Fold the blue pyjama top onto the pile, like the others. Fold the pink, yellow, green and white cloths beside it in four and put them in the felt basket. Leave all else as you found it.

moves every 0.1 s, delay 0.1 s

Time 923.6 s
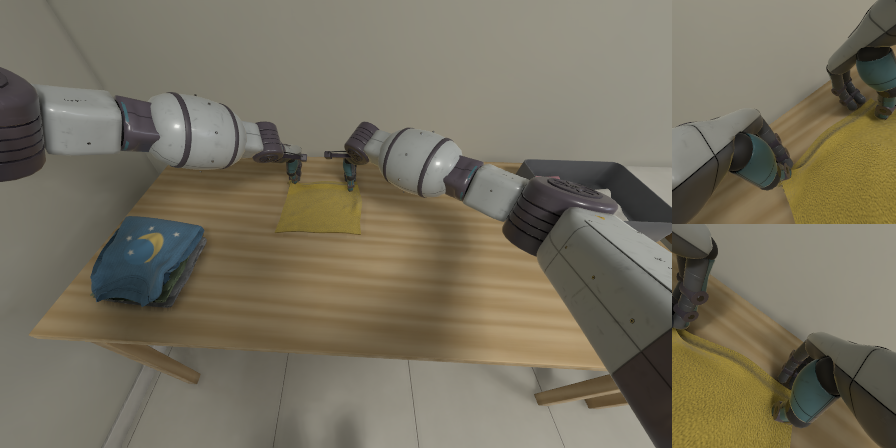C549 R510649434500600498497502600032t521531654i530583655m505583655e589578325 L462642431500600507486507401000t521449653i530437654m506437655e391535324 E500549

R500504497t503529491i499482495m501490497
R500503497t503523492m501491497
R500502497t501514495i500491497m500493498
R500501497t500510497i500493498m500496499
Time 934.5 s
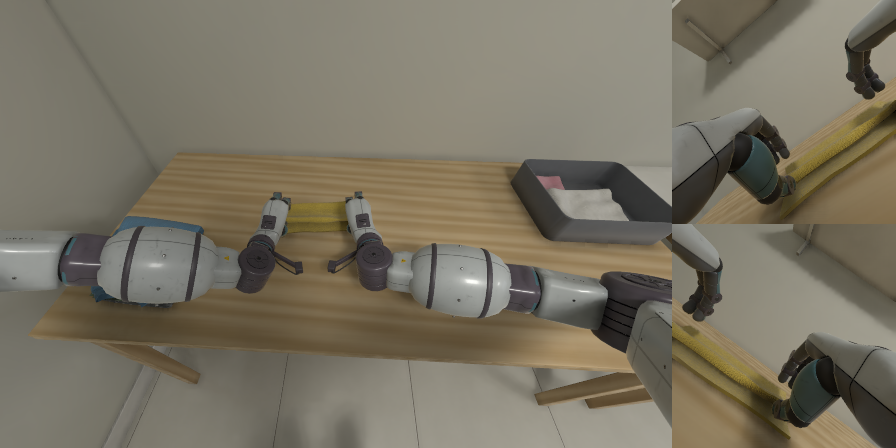C549 R511643387499571570491430571031t521532653i530583655m505583655e622600293 L459643386499571571493570429031t522468653i530417654m506416654e361569296 E500549

L500499500
R500499500 L500499500
R500499500 L500499500
R500498500 L500499500e500496502
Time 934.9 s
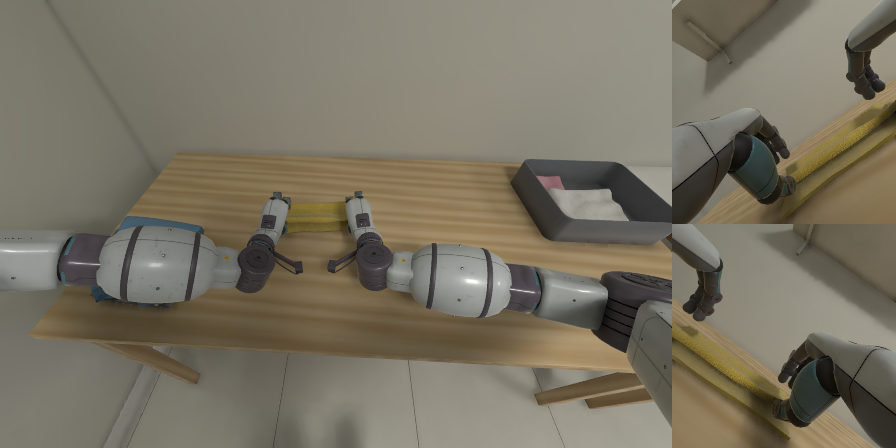C549 R511643387499571570491430571030t521533653i530583655m505583655e622600293 L459643386499571571493570429031t522468653i530417654m506416654e361568296 E500549

L500499500
R500499500 L500498500
R500499500
L500499500
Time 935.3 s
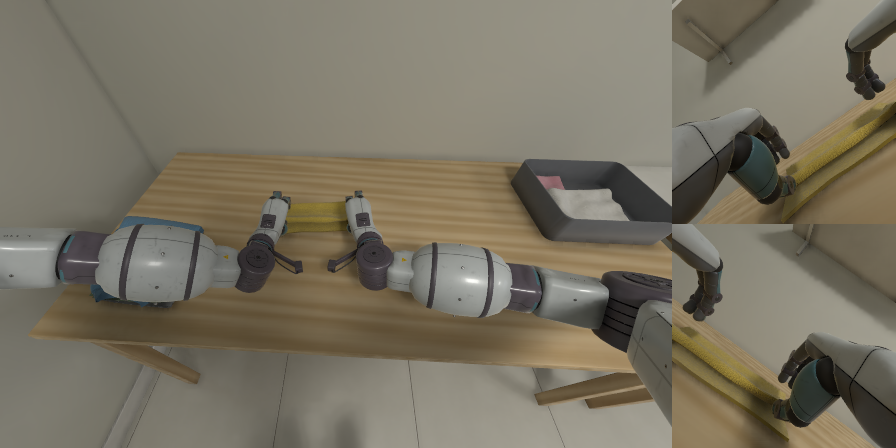C549 R511642387499571570491430571030t521533653i530583655m505583655e622600293 L459642386499571571493571429031t522468653i530417654m506416654e361567296 E500549

R500499500 L500499500
hold
R500499500 L500499500
hold
hold
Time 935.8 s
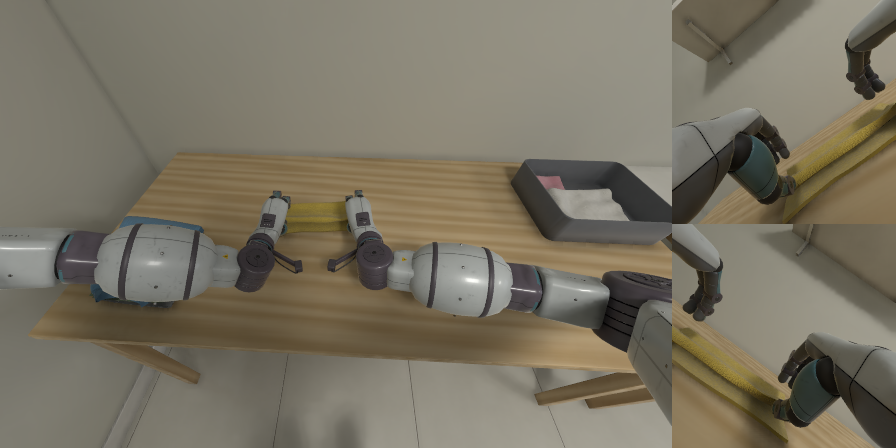C549 R511642387499571570491430571030t521533653i530583655m505583655e623600293 L459642386499571571493570429031t522468653i530417654m506416654e361567296 E500549

hold
Rt500497500i500503500m500503500 L500500500499500500500t500504500i500496500m500496500
R500499500498500500500t500494500i500506500m500506500 L500499500497500500500t500507500i500493500m500493500
R499498499496500500500t500491500i500509500m500509500 L500498500496501500500t500510500i500490500m500490500
R499498499495500500500t500490500i500510500m500510500 L500498500495501500500t500510500i500491500m500491500
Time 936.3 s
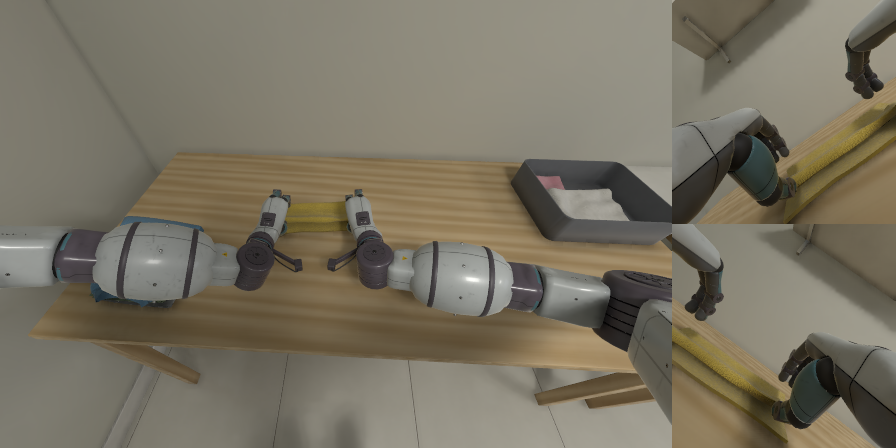C549 R511642387499572569491431572038t521529653i530587655m505587655e623599293 L459642386499573569493569428040t522472653i530412655m506411654e361567296 E500549

R499499499494500499500t500492500e501491505 L500498501494500500500i500494500
R499498500494500500500i500504500 L500498502494500500500
R499498500494500500500 L501498501494500500500
R499499499494500500500 L500499500494500500500
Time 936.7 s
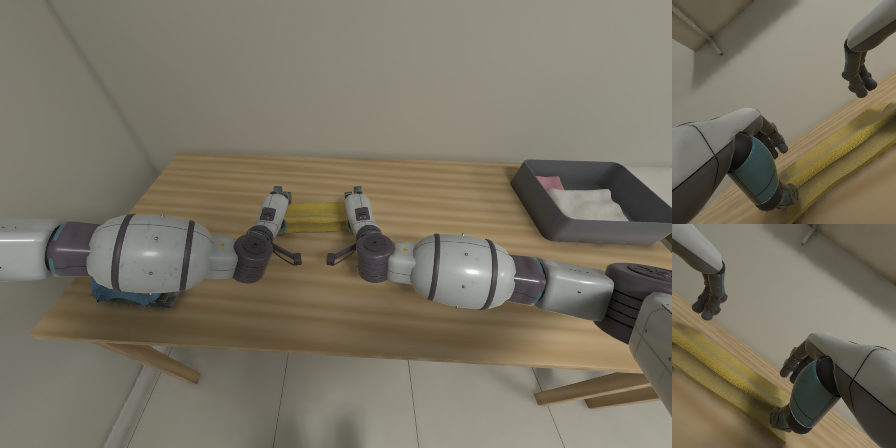C549 R511642387499578563491437577055t521520653i530596655m505596655e623597295 L459642386499578563492562422056t521480653i530404655m506404654e360564296 E500549

R499497500494500500500 L500498501494500500500
R500498500494500500500 L499498502494500500500
R500499500494500500500 L500499502494500500500
R499499500494500500500 L500499501494500500500e501490504
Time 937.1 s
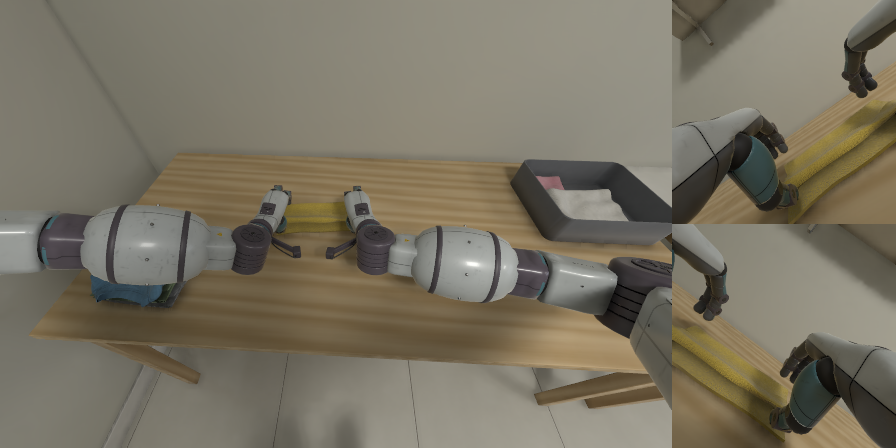C549 R511641386499583556490444582056t521520653i530596655m505596655e623595296 L459641386499583556492556417056t521480653i530404655m506404654e360561297 E500549

R499498500494500500500 L500499501495500500500
R499498500494500500500e500492506 L500498501495500500500
R500499500494500500500 L500498502494500500500
R500499501494500500500 L500498502494500500500
